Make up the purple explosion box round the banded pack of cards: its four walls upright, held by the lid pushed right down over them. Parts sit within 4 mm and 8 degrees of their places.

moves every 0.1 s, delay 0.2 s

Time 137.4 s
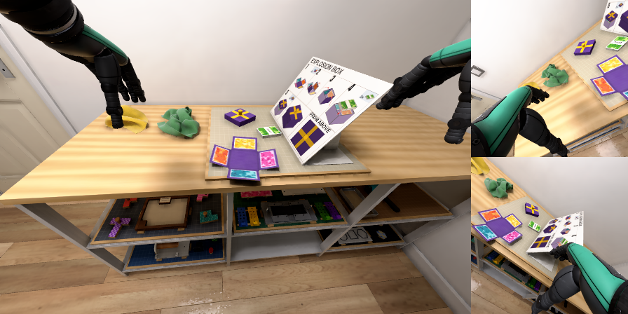C540 R580528314500600500487500599096t515488623i521606624m504606625r487607622l472604602e627511224 L451535327500600500514500401096t515512623i521394624m504394625r487393622l472396602e391524257

hold
B502500501
B509499504
B517499507
B524498510
B529498512
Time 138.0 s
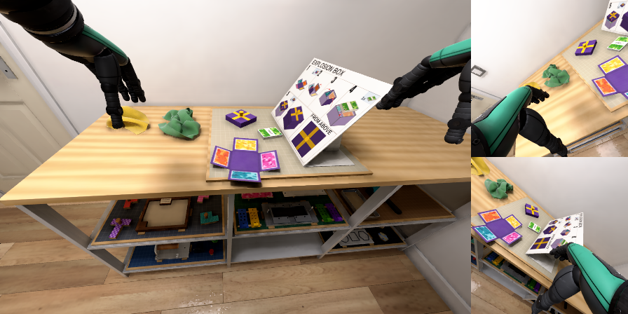C540 R579528314500600500487500599096t515488623i521606624m504606625r487607622l472604602e626512225 L451535327500600501514501401096t515512623i521394624m504394625r487393622l472396602e391524258

R500500501 B533498514
B534498514
B533497514
B530497513
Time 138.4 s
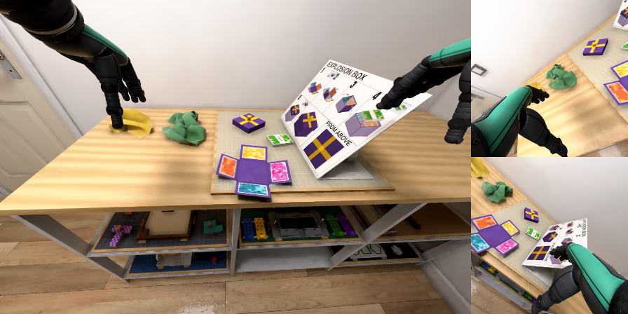C540 R580528314500600500487500599096t515488623i521606624m504606625r487607622l472604602e627511224 L451536327500600500514500401096t515512623i521394624m504394625r487393622l472396602e391524257

B525498510
B518499507
B510500504
hold
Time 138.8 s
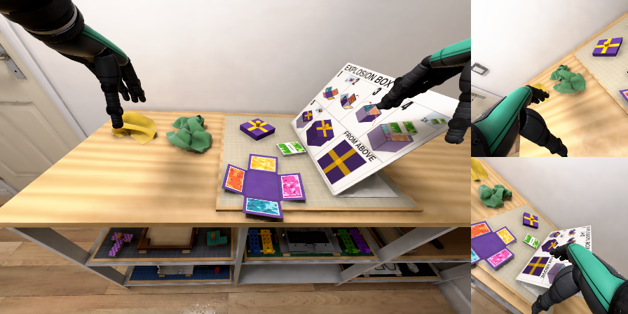C541 R580529314500600499487501599096t515488623i521606624m504606625r487607622l472604602e627511224 L451536327500600500513500401096t515512623i521394624m504394625r487393622l472396602e391524256

hold
hold
hold
hold
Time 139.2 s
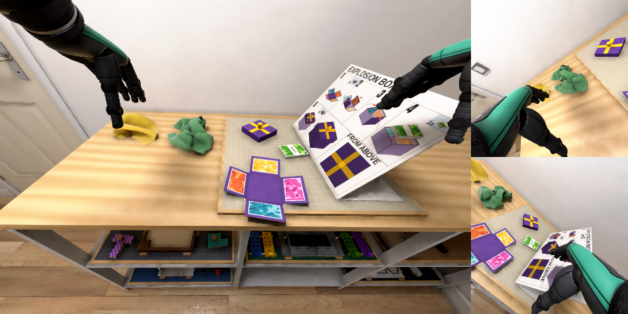C540 R580528314500600500487500599096t515488623i521606624m504606625r487607622l472604602e626512225 L451535327500600500514500401096t515512623i521394624m504394625r487393622l472396602e391524257

hold
hold
hold
hold
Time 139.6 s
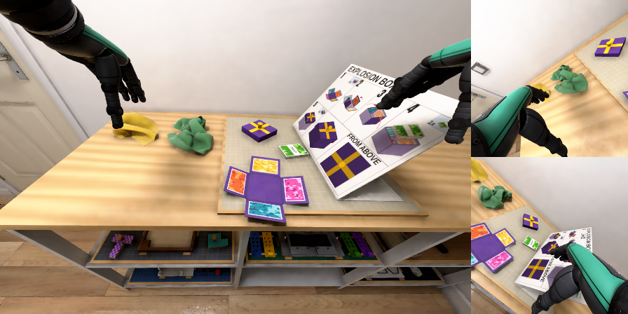C540 R580528314500600500487500599096t515488623i521606624m504606625r487607622l472604602e627511224 L451536327500600500514500401096t515512623i521394624m504394625r487393622l472396602e391524257

hold
Lm500502500
Li498500500m500519499r500511501l500502501
Li496500500m500544485r500542494l502524507
Li495500500m501554462r502563467l506554496
Lm502539457r503549448l507560468
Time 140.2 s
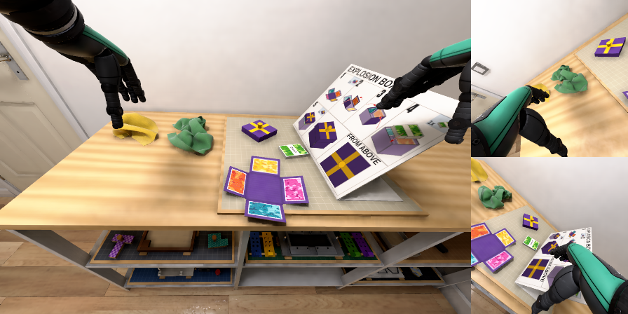C540 R580528314500600500487500599096t515488623i521606624m504606625r487607622l472604602e627511224 L451536327500600500514500401096t515512623i520394624m504408625r487402622l472398604e391524257

Li498500500m502516471r502521458l504536455
Ll501510466
Lm500501494l500500487
Lm500500495r500500498
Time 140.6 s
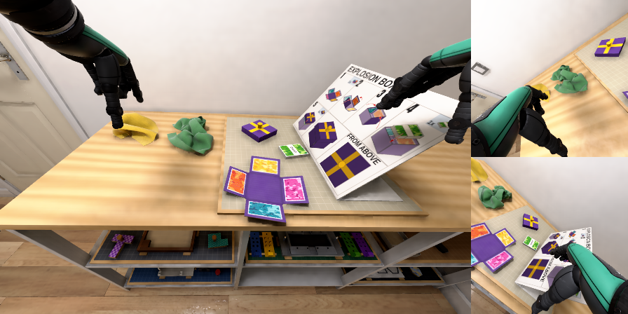C540 R580528314500600500487500599096t515488623i521606624m504606625r487607622l472604602e627511224 L451536327500600500514500401072t515512623i515395624m506456580r490461572l478462569e391524257

Rm500498500 Lr500500498l501500498
Ri498500500m500481499r500489501l500498501 Lr500500498
Ri496500500m500456485r500458494l502476507 Lr500500498
Ri495500500m502446462r502437467l506446496 Ll500499499
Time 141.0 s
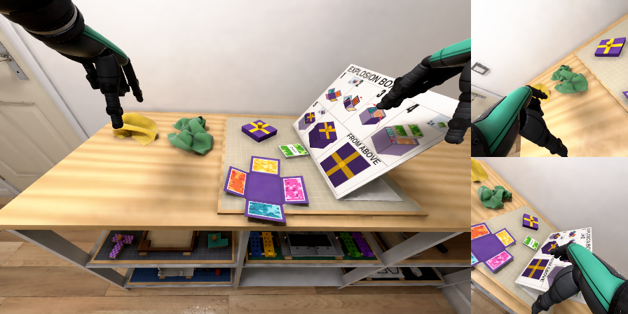C540 R580528314500600500487500599096t515488623i521606624m504604625r487606622l472604602e627511224 L451536327500600500514500401072t515512623i515394624m506456574r490461569l479462562e391524257

Rm502461457r503451448l507440468
Ri498500500m502484471r502479458l505464455 Lr500499499l500499499
Rl501490466
Rm500499494l500501485
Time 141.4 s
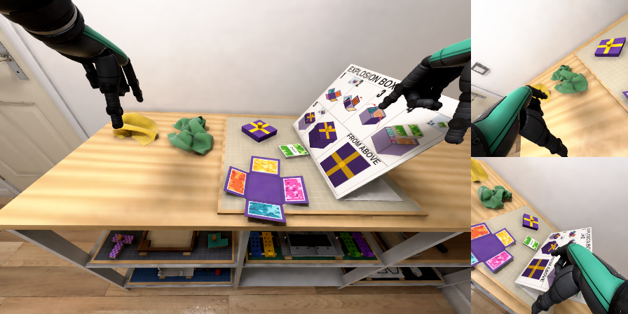C540 R580528314500600500487500599072t515488623i516604624m506545584r490540579l478540585e627511224 L451536327500600500514500401072t515512623i515394624m506456574r490461567l479461560e391524257

Rm500500495r500500498
R499503500500498500500r500500498l500501497 L504502499500503500500
R498508499499496500500r500500498 L510506499499507500500
R497513499499493500500r500500498 L517510498498512500500
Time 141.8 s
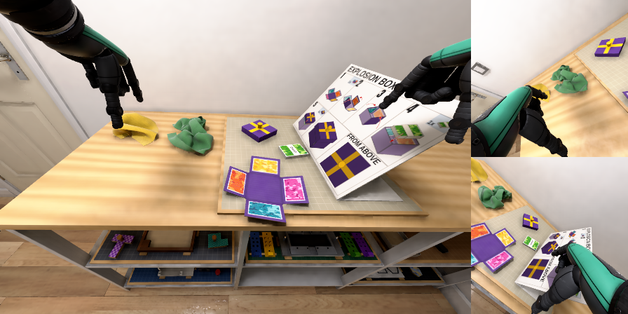C540 R580528314500600500487500599072t515488623i515606624m506544575r490539569l478539561e627512224 L451536327500600500513500401072t515512623i515394624m506456574r490460566l479461560e391525257

R496517499498491500500l501500500 L522512498498515500500
R495519499498490499500r500501499 L524513498499517500500
R495520499498490499500r500501499 L524514497498517500500
R495519499498490500500 L524514497498517500500
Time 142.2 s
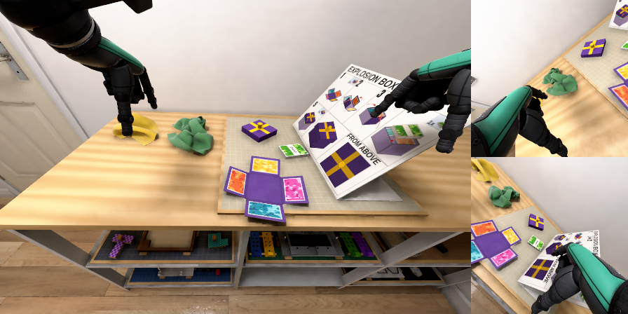C540 R578534313500600498477502597072t515488623i515606624m506544574r490539567l478539560e627514225 L458540326500600498497498400072t515512623i515394624m506456574r490460566l479461560e392526259

R496519499498490500500 L524514498498517500500
R496519499499490499500 L524514498498517500500
R496520498499490499500 L524514497498517500500
R495519498498490499500 L524514497498517500500e508505508
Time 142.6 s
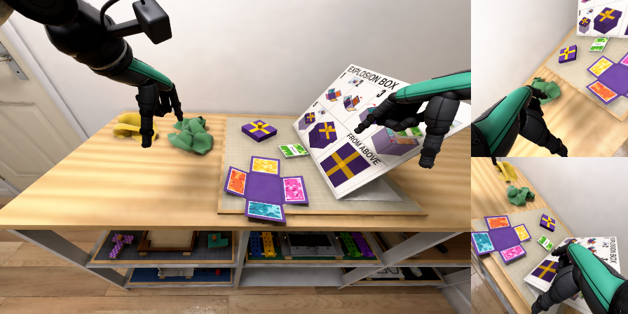C540 R576543313502600495461506592072t515488623i515606624m506544574r490540567l479539560e628517225 L469547325498600495469494405072t515512623i515394624m506456574r490460566l479461560e396531264

R495519499498491499500 L524514498499517501500e509504509
R495519499498491499500 L525515497499517501500e511506510
R496520499498490499500 L525515497498517501500e512508511
R496519499499490499500 L524513498498517501500
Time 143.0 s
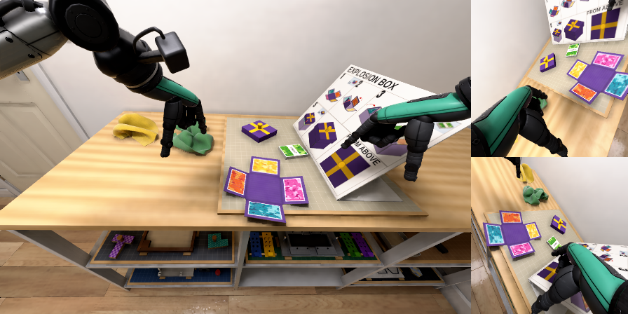C540 R574552313505600492448509585072t515488623i515606624m506544574r490540567l479539560e629519227 L480553324495600493445491417072t515512623i515394624m506456574r490460566l479461560e400533268

R495520498499490499500 L524515497499517501500
R495519498499490499500 L524515497499517501500
R495519498498490499500 L524514497499517501500
R495519499498490499500 L525514497499517501500
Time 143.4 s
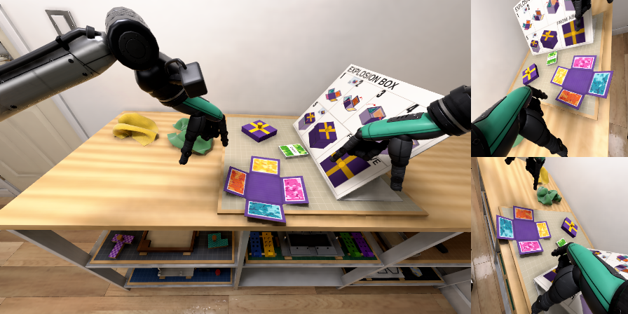C540 R573560312508599491437511577072t515488623i515606624m506544574r490540567l479539560e629520228 L489559323492599492428489431072t515512623i515394624m506456574r490460566l479461560e405535272

R495520499499490499500 L524514497499517502500
R496517499499492499500 L521512497499515502500
R497513499499494499500 L517510497500512501500
R498508499500496499500 L510506498500507500500
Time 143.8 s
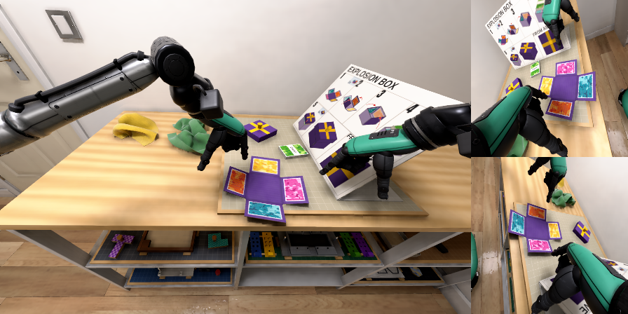C540 R570570311511599490426515565072t515488623i515606624m506544574r490540567l479539560e630523232 L501566321486599493412485455072t515512623i515394624m506456574r490460566l479461560e415539278

L504502499
hold
L500500500500500500500
L500500500
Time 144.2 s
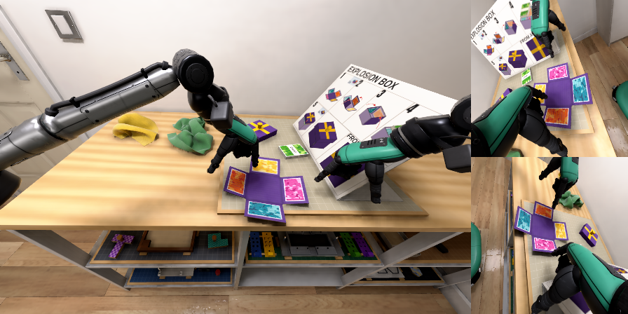C540 R570573311512599490423516562072t515488623i515606624m506544574r490540567l479539560e630524233 L505568321485599494408484463072t515512623i515394624m506456574r490460566l479461560e417540279

hold
R501506500 L501512499
R501517500 L502531499e497511498
R501527500 L502540500
R500530501 L501537500
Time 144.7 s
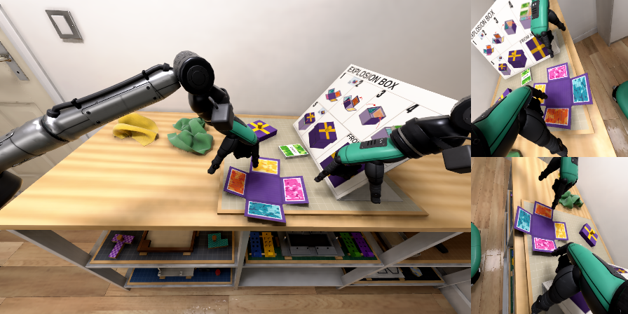C540 R570575311512599490423516562072t515488623i515606624m506544574r490540567l479539560e630523233 L505572321485599494408484463072t515512623i515394624m506456574r490460566l479461560e417542279

R499527500 L500529500
R498521500 L500521500
R499513500 L500512499
L499507499
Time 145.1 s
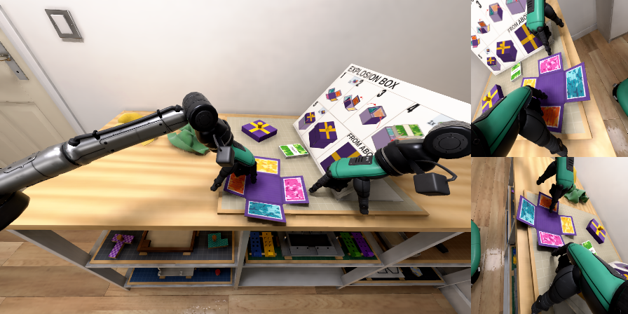C541 R570587311512599490423516562072t515488623i515606624m506544574r490540567l479539560e630524234 L505587320485599494408484463072t515512623i515394624m506456574r490460566l479461560e416548277

L500506500
hold
Ri501501500
R496501501 Li502500500
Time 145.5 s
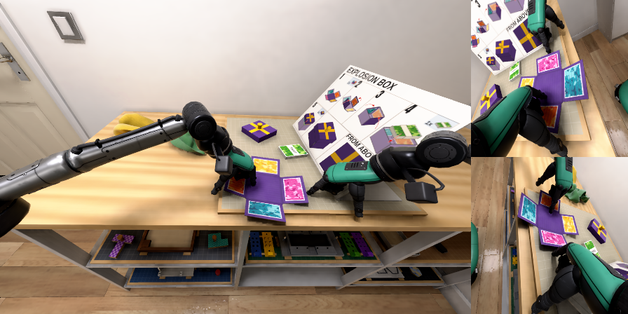C540 R570588312511599492423514562071t515488623i515605624m506544574r490540567l479539560e630524235 L506588321487599495408486463072t515512623i514394624m506456574r490460566l479461560e415549278

R490495502 L500504501
R487490502i501502499
R488486502 L499504500
R487484502 Li501500500
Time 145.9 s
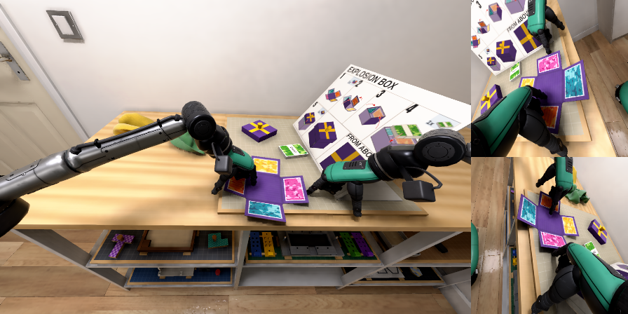C540 R567586312512599491423515562071t515488623i515605624m506544574r490540567l479539560e630526237 L506587321488599495408487463072t515512623i515395624m506456574r490460566l479461560e415549277

R484483502
R477482503i501507498
R469482505i502508497
R464490506i502509497
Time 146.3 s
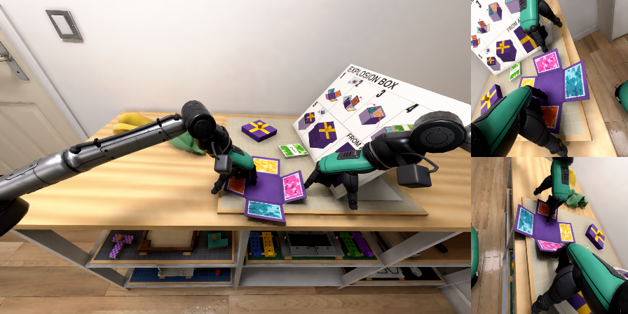C540 R561579313512599491423516562069t515488623i514600625m506544574r490540567l479539560e629532243 L506587321487599495408487463072t515512623i515395623m506456574r490460566l479461560e415549277

R463503506
R470511505 L498500500
R480514503 L496493500i501502501
R489516501i500502499 L486483502i501504501
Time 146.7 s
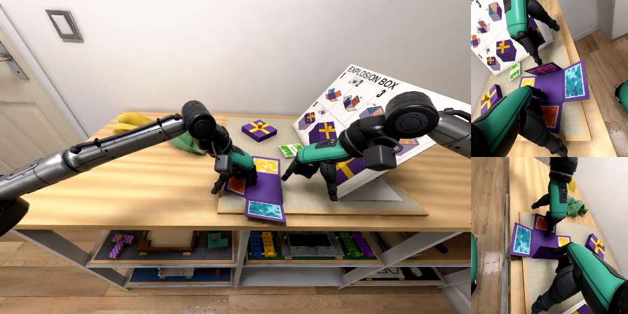C540 R546578315513599490423516562073t515488623i516608623m506544574r490540567l479539560e624547258 L506587321487599495408486463072t515512623i515394623m506456574r490460566l479461560e415549277

R494518500 L471473504i500502501
R496514500i499499500 L458475505i499499500e475488487
L451486506i499498499e471492482
Ri500501500 L457499506
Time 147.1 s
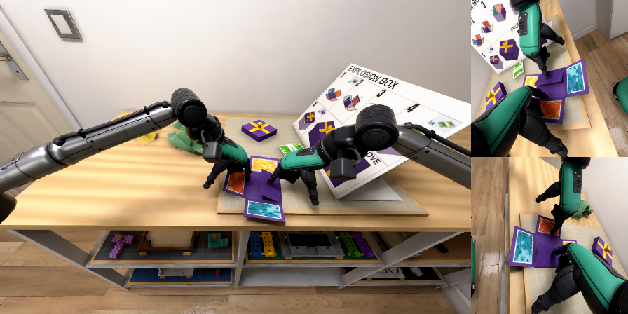C540 R541585316512599490423516562073t515488623i516608623m506544574r490540567l479539560e622550260 L496579322486599495408485463071t515512623i516396624m506456574r490460566l479461560e408545274

Ri500501500 L470512505
L486520503
L498522501
Ri501500500 L508517500
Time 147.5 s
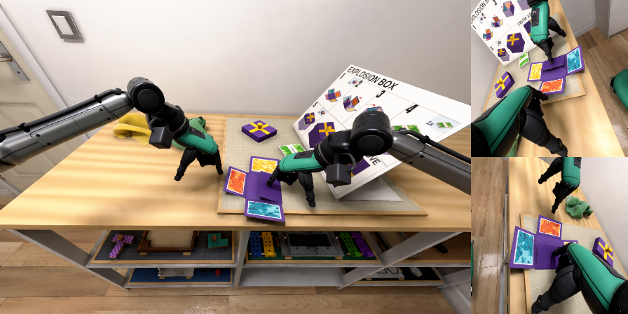C540 R541585316512599491423515562072t515488623i515607623m506544574r490540567l479539560e623550260 L481581324486599494408485463070t515512623i516399625m506456574r490460566l479461560e401547268

R501503500499500499500 L518508498
Ri501500500 L520499498
L517493498
L516488497i500493498
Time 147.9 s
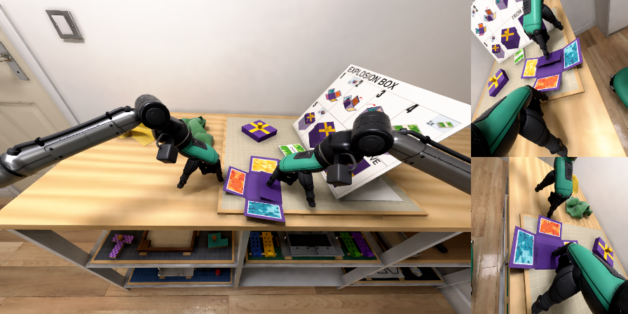C540 R541585316511599492423514562072t515488623i515606624m506544574r490540567l479539560e623550259 L485586324485599494408484463070t515512623i515399625m506456574r490460566l479461560e404549270

L519484497i501489497
L525482496i502485496
L530482495i502483495e519488514
Ri502502499 L532488496i502487495e521489514
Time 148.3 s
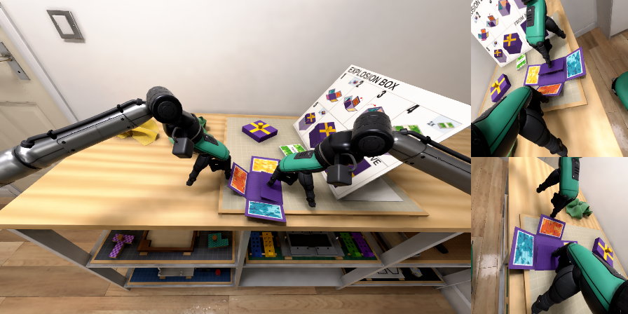C540 R541585316512599492423514562071t515488623i514604624m506544574r490540567l479539560e623550259 L492580323486599495409485462067t515512623i514405627m506456574r490460566l479461560e409546274

L531494496e521494512
L524501496e517499509
R501503499 L515503498i501498499e510500505
R506497498 L507503499i501500500
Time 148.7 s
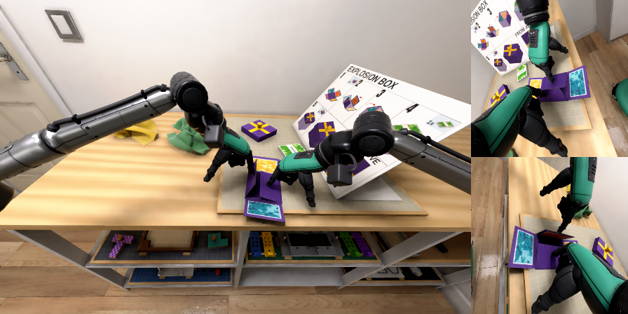C540 R541585316511599492423514562072t515488623i515605624m506544574r490540567l479539560e623550259 L505576321485599494408484463075t515512623i516389621m506456574r490460566l479461560e417543279

R514488497 L503501500i500502501
R519484497 L503503499i500502501
R521489497 L506506498i500503501
R520499497 L508510498i500503501
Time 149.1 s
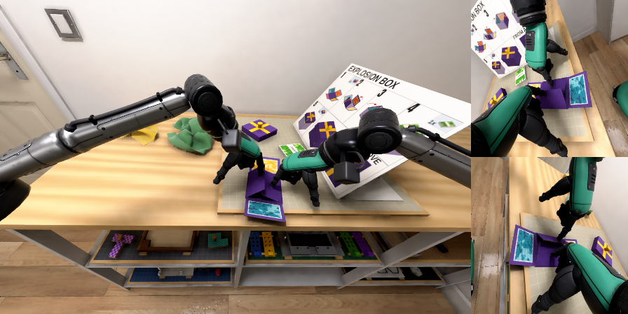C541 R545581315512599491423515562070t515488623i516603625m506544574r490540567l479539560e625545255 L508577320485599494408484463075t515512623i516390622m506456574r490460566l479461560e418543279

R518507498i499503499 L508513499i500503501
R512513498 L506515500i500503501
R505517499 L505516499i500504501
R501514500 L503512499i500505502
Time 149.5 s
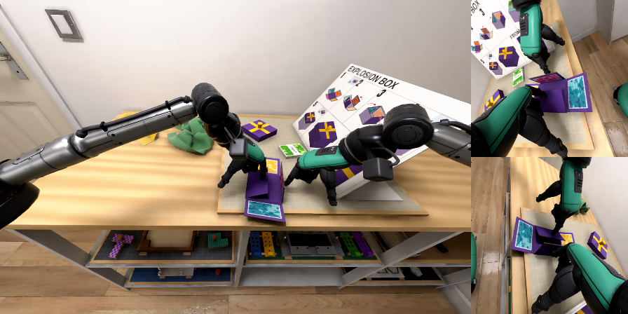C541 R553582314512599491423515562071t515488623i516604624m506544574r490540567l479539560e628538248 L511581320485599494408484463073t515512623i516393623m506456574r490460566l479461560e420545280

R501507500 Li500505502
Li501506502
Li501507502
Li501507502
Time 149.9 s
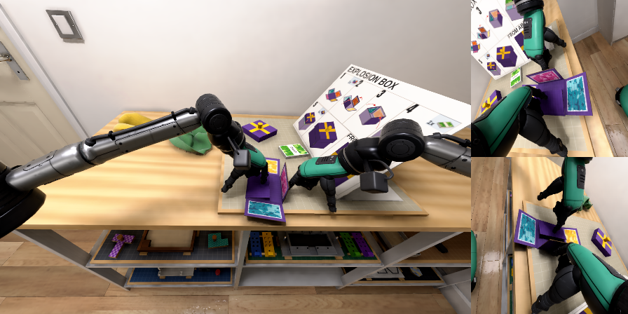C540 R554587314512599491423516562072t515488623i515606624m506544574r490540567l479539560e628538248 L512584320487599495408487463071t515512623i515396624m506456574r490460566l479461560e420547280

Li501507502
Li501508502
hold
Li502508502
Li502509502
hold
Li502510502
L493501500
L484492501
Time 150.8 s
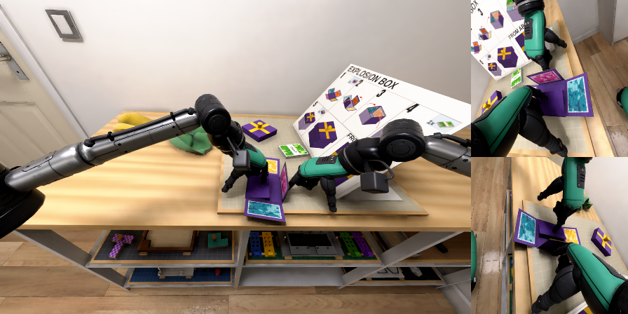C540 R554587314512599491423515562072t515488623i515606624m506544574r490540567l479539560e628538248 L513584320488599496408487463070t515512623i515399625m506456574r490460566l479461560e420547280

R500494500 L479487503
R502485499 L477488503
R504476499 L478489502i499496500
R503471499 L478488503i499489498
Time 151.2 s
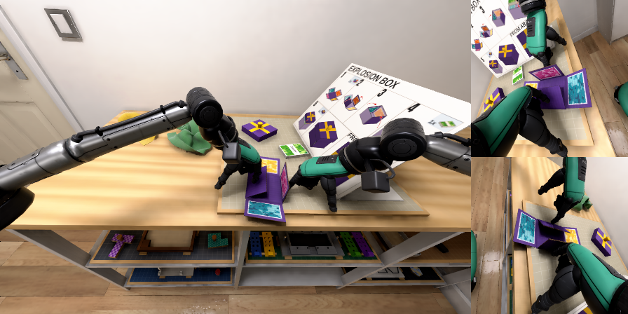C541 R554585314512599491423515562072t515488623i515606624m506544574r490540567l479539560e628537247 L506581320486599494408485463065t515512623i517408627m506456574r490460566l479461560e416545277

R501468500 L484479502i499488497e491488496
R498466500 L493467501
R498474500 L499470500
R499489500
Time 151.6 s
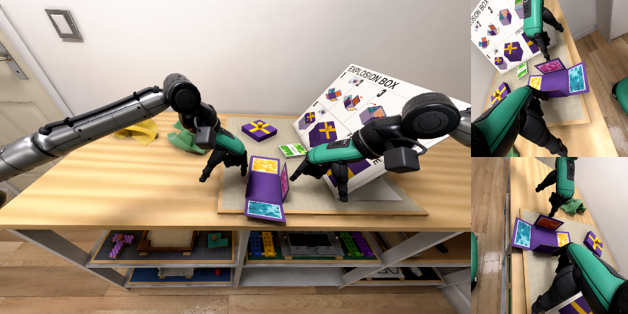C540 R555572314512599491423515562072t515488623i515606624m506544574r490540567l479539560e628538249 L498573322486599494408485463071t515512623i516397624m506456574r490460566l479461560e412541276

L500497500
hold
L500500500
hold
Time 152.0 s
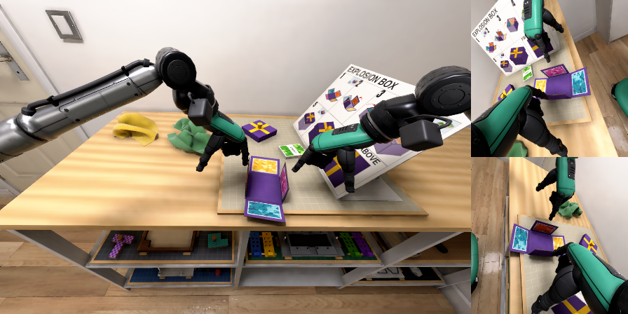C540 R554567314512599491423515562072t515488623i515606624m506544574r490540567l479539560e627539251 L498567322485599494408484463072t515512623i516395624m506456574r490460566l479461560e412540277

hold
hold
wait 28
R497498509499495499500e494511516 L505498496500497500500
R495496519499490498500 L510496493500494500500
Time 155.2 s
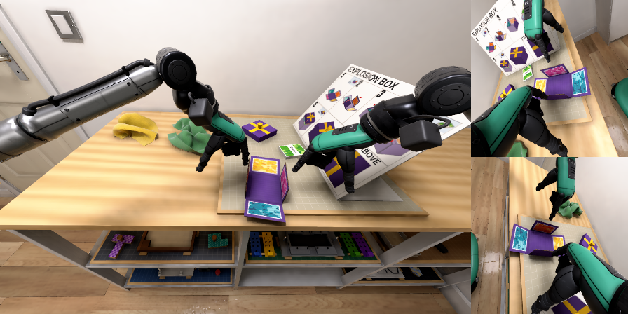C540 R554567314512599490423515562072t515488623i515606624m506544574r490540567l479539560e627539251 L498568322485599494408484463072t515512623i516395624m506456574r490460566l479461560e413540277

R492495527499487497500 L515496491500492500500
R491497531498485497500 L518497488500490500500
R489498533498483496500 L519498486500489500500
R489500533499483496500 L518499486500488500500
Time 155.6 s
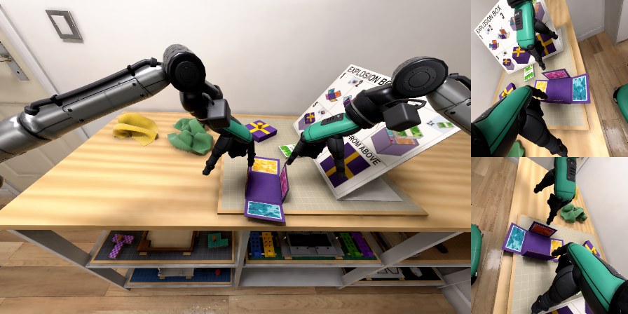C540 R551566325517598491413519546072t515488623i515606624m506544574r490540567l479539560e618549267 L504566318486599492413484453072t515512623i516395624m506456574r490460566l479461560e415538278

R489502532500483496500 L518500486500489500500
R490503532500483496500 L518501487500489500500
R490504533500483496500 L519501487501489500500
R490504533500484496500 L519501487501489500500e512492505
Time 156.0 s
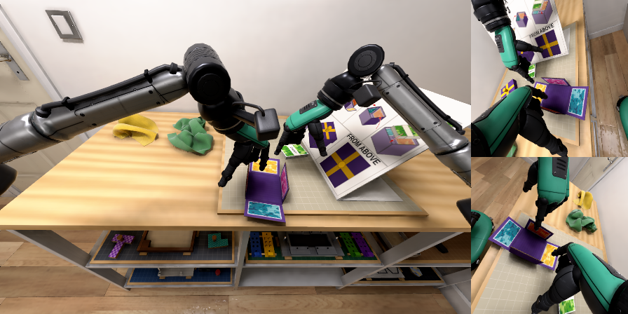C540 R547567339524597494406525522072t515488623i515606624m506544574r490540567l479539560e604552283 L512566312487599490423484439072t515512623i516395624m506456574r490460566l479461560e419536280

R491504532501484496500 L519502486500489499500
R491504531501484496500 L518502487500489499500
R492504526501486497500 L515501489500491500500
R494502520501490498500 L511500491500494500500
